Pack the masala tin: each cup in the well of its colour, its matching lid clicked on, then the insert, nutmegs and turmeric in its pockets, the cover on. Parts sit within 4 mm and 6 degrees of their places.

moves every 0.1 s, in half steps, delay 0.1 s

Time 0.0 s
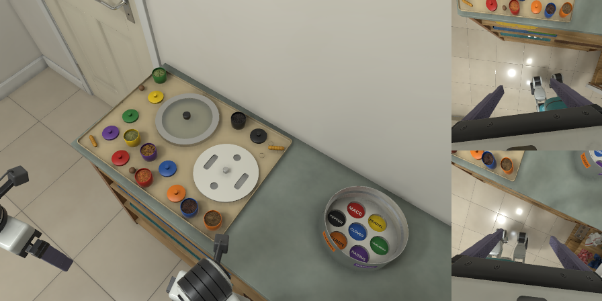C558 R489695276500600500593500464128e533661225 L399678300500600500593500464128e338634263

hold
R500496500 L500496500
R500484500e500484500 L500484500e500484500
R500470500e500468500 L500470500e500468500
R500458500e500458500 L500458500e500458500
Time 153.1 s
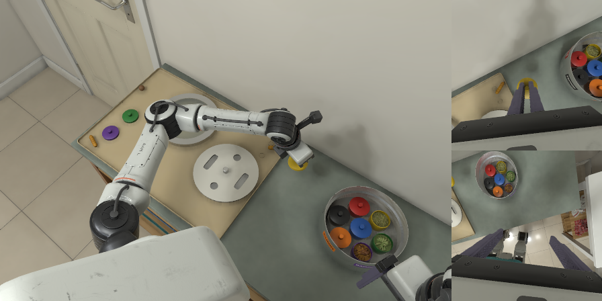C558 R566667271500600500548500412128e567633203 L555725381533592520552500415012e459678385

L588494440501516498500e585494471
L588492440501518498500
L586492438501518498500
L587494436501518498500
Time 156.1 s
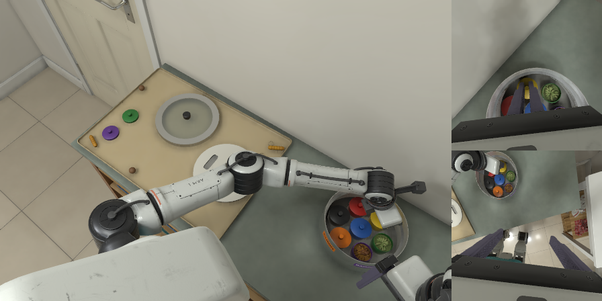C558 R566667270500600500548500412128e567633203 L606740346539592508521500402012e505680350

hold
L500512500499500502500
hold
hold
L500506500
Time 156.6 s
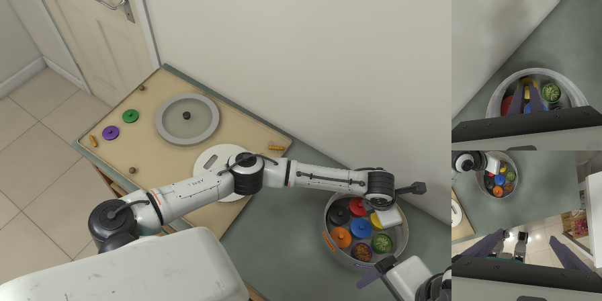C558 R566667270500600500548500412128e567633203 L606740346539592508521500402012e506680349

L500502500499500502518
hold
hold
hold
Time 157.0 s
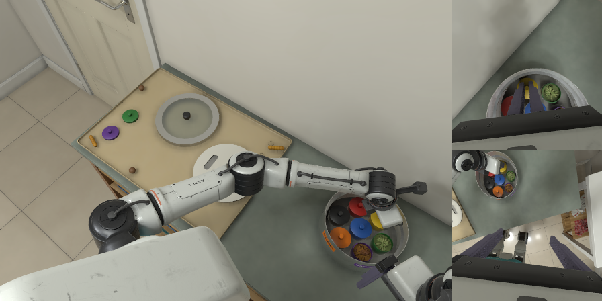C558 R566667271500600500548500412128e567633203 L606740346538592508521500402030e506680349

L500500500
hold
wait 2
L495478502
L487456506
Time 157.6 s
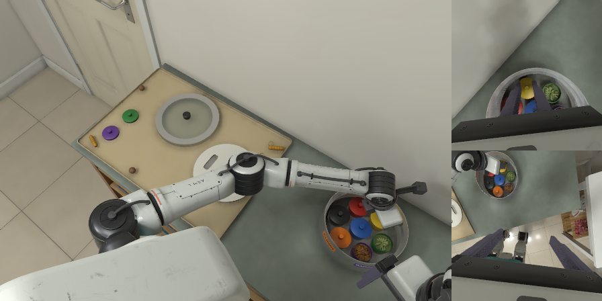C558 R566667271500600500548500412128e567633203 L606740346538592508521500402030e505680350

L466442517
L442442530500498500500
L423454542500488500500
L408472549499478502500e432494575
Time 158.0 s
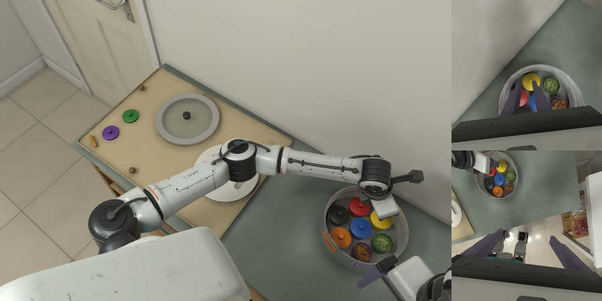C558 R566667271500600500548500412128e567633203 L594726352538592510524500403030e496677363

L401488551499476504500
L400498553499476504500
L400506553499476504500
L401510551499478504500
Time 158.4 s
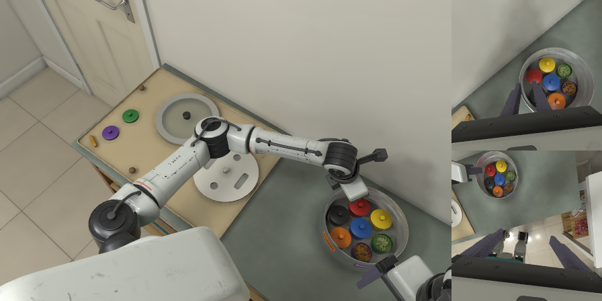C558 R566667271500600500548500412128e567634204 L572725363535592516542500409030e479678377

L401510551499480504500
L400512553499480504500
L401514551499480502500e409496533
L401514551499480502500
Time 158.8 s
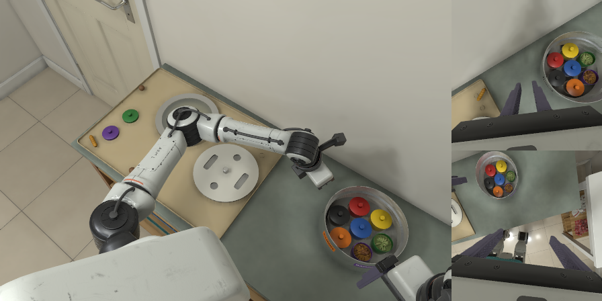C558 R566667271500600500548500412128e567633204 L553727372532593520553500415030e460679385

L399512550497480503500
L399514550497480503500
L402512552499480502500
L403512550499482504500
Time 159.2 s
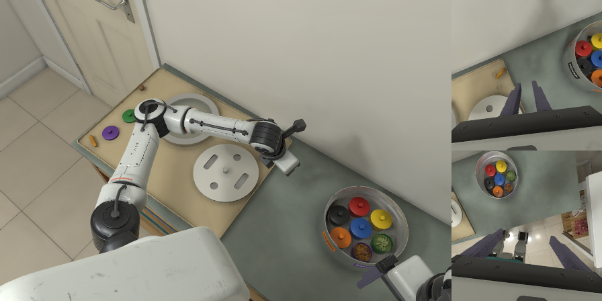C558 R566667271500600500548500412128e567634204 L528730385528593524567499426030e438678388

L401512549499482504500
L401510551499480502500
L401510551499480502500
L401512549499480502500
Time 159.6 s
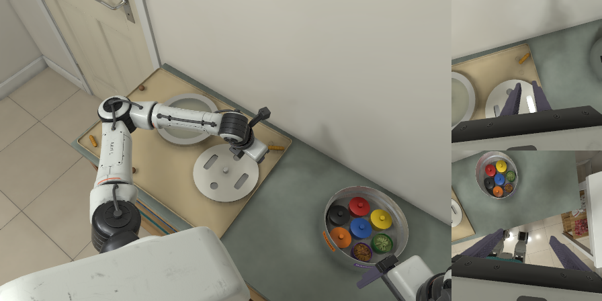C558 R566667271500600500548500412128e567633204 L509732394524593527576500435030e416672385

L401512549499480502500
L401510549499482502500
L401510549497482501500
L401512549497480501500
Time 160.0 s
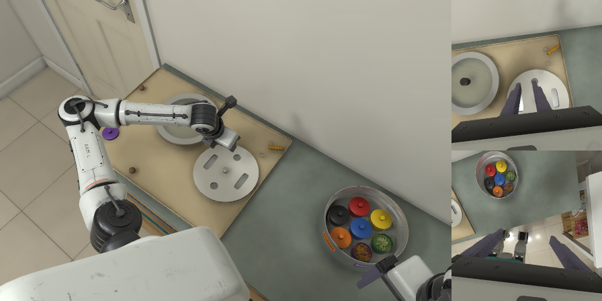C558 R566667271500600500548500412128e567633204 L487734405519594529584500446030e398663377

L401512551499480502500e441472457
L401510549499482502500e446474455
L403510550500482500500e457474459
L401512549499480502500
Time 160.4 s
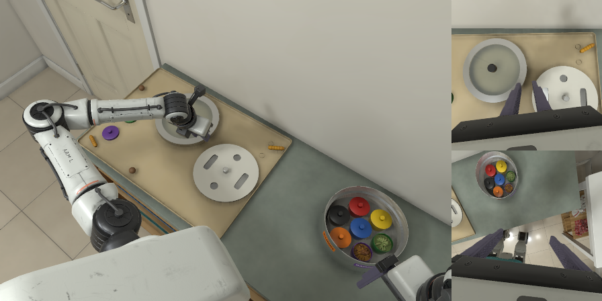C558 R566667271500600500548500412128e567633203 L465737416514594531591500459030e386657367

L401510549499480502500
L400512547499480502500
L403510550500480500500
L403510550500482500500
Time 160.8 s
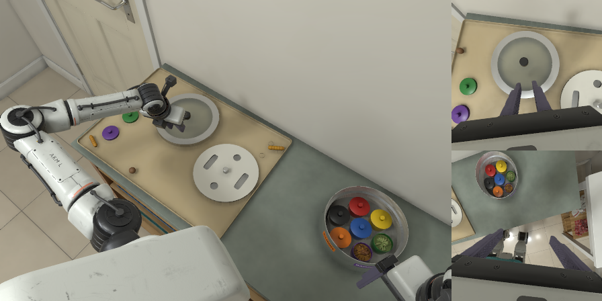C558 R566667271500600500548500412128e567633203 L441739428508594532597500475030e381653360

L401510549497482501500
L399510549497480501500e490504488
L402510547499480502500e491510490
L406510547500482500500
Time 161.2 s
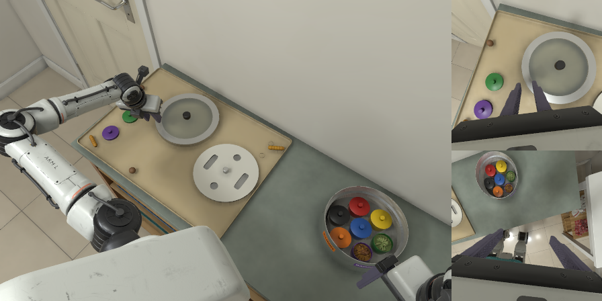C558 R566667271500600500548500412128e567633203 L421741437504595531599500488030e378653357

L417508540500484500500
L432508535501486503500
L453506525501490503500
L469504514500494500500
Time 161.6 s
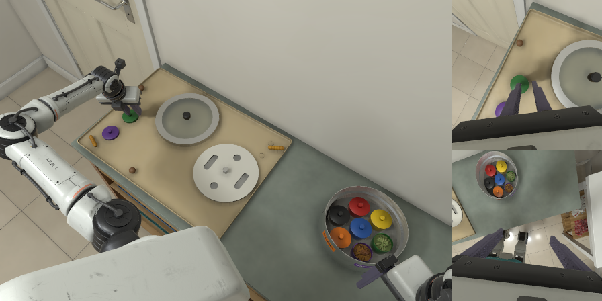C558 R566667271500600500548500412128e567633203 L404743445500595531600500499030e379655358

L485500507
hold
hold
hold
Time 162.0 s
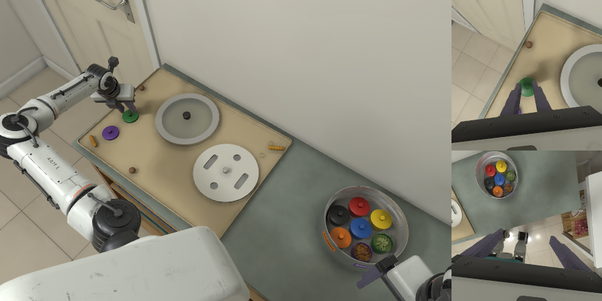C558 R566667271500600500548500412128e567633203 L402743446500595531600500501030e379655358

hold
L500504500
L500508500
L501510503
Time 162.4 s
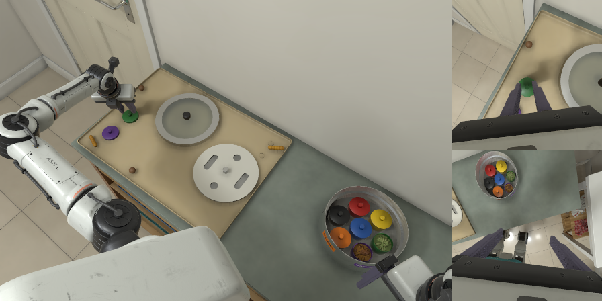C558 R566667271500600500548500412128e567633203 L402744446500595531600500501030e379655358

L501510503
L500512500
L500512500
L500510500
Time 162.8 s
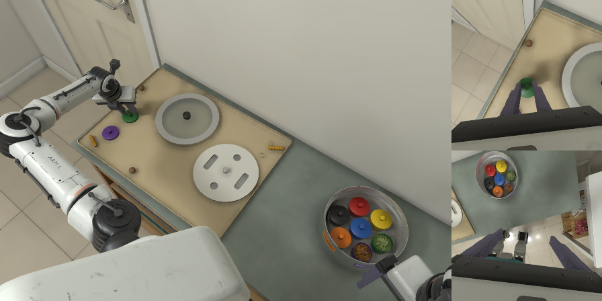C558 R566667271500600500548500412128e567633203 L402747447500595531600500501030e379656359

L500510500
hold
L500502500
L500500500499500502470
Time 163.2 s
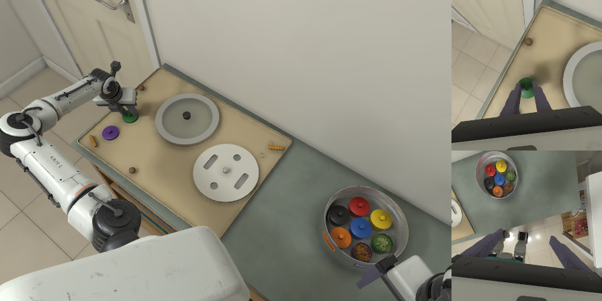C558 R566667271500600500548500412128e567633203 L402748447500595531600500501030e380656359

hold
hold
hold
hold
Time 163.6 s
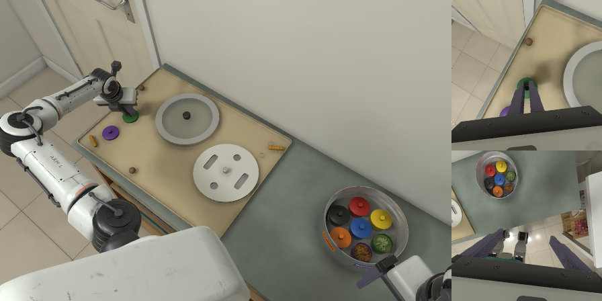C558 R566667271500600500548500412128e567633203 L402748447499595531600501501012e380656360

hold
L513486492
L530472481
L553468466500504500500
L576472455501512498500
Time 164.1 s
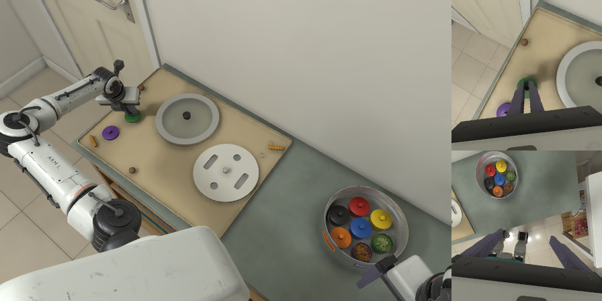C558 R566667271500600500548500412128e567633203 L411743441500595532600500498012e379653358

L589476447500522500500
L594480445500528500500
L597484444498528499500e498504499
L597486444498526499500
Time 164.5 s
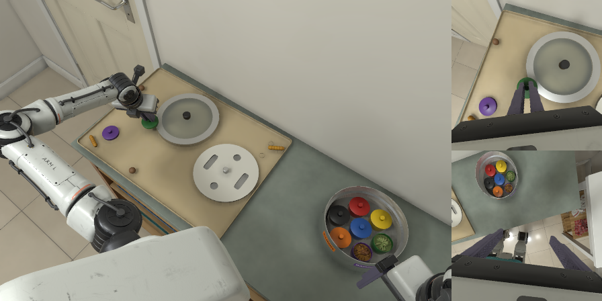C558 R566667271500600500548500412128e567633204 L429739431505595531598501481012e378651356

L599488444498524499500
L597490444498522499500
L595488443500520500500
L595488443500520500500
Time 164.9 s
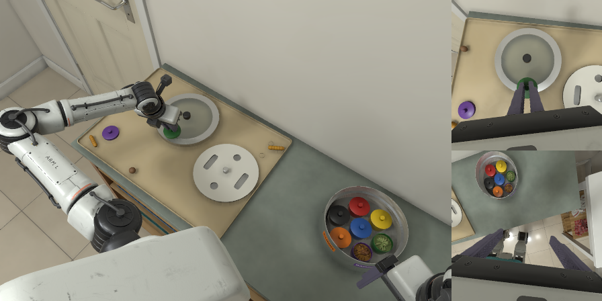C558 R566667271500600500548500412128e567633203 L450736419510595530594501465012e382653361

L597488444499522497500
L597488444499522497500
L598488442498522499500
L598490442500522500500
